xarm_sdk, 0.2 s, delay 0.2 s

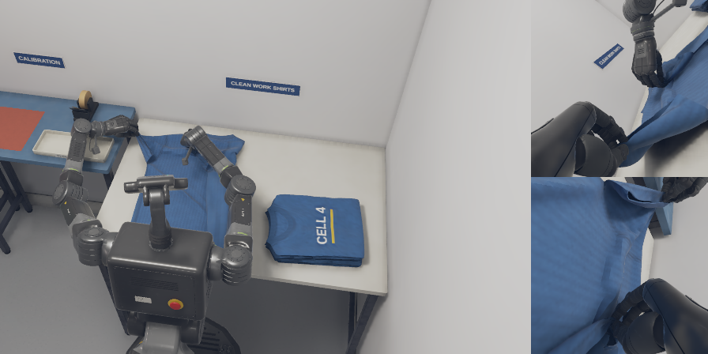R 722 56 836, 43 -34 -84, 41 90 -15, 0, tips 16 49 120, 20 61 126, 4 50 122, -13 52 122, -27 53 109. L 711 321 887, 46 -37 -81, -31 79 -53, 0, tips 17 -47 121, 21 -59 126, 4 -54 124, -12 -51 122, -28 -53 109. Base. Camera -762 -369 2444, 65 6 -76, 13 -99 4
right.set_servo_cartesian([722.2, 55.8, 836.4, -169.8, 31.7, 160.6])
right.set_gripper_position(0)
right.move_thumb(15.5, 48.7, 119.9)
right.move_index(20.0, 61.4, 125.7)
right.move_middle(3.9, 49.8, 122.1)
right.move_ring(-12.7, 52.0, 121.7)
right.move_little(-27.3, 53.4, 109.1)
left.set_servo_cartesian([711.0, 321.3, 887.0, -146.5, 14.5, -149.1])
left.set_gripper_position(0)
left.move_thumb(16.7, -47.1, 121.3)
left.move_index(21.1, -59.3, 125.9)
left.move_middle(4.0, -54.2, 123.9)
left.move_ring(-12.4, -50.8, 121.8)
left.move_little(-27.8, -52.9, 109.5)
base.move(0.0, 0.0, 0.0)

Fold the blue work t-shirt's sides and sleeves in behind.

right.set_servo_cartesian([712.4, 39.1, 830.3, -161.2, 29.1, 165.7])
right.move_thumb(18.1, 65.5, 110.8)
right.move_index(19.7, 41.4, 117.8)
right.move_middle(4.1, 48.6, 121.5)
right.move_ring(-12.7, 52.7, 121.6)
left.set_servo_cartesian([710.8, 321.4, 887.1, -146.5, 14.5, -149.1])
left.move_thumb(18.2, -68.0, 110.3)
left.move_index(19.9, -40.3, 117.9)
left.move_middle(4.4, -48.6, 121.1)
left.move_ring(-12.4, -50.7, 121.8)
left.move_little(-27.7, -52.8, 109.5)
base.move(0.1, 0.0, 0.0)
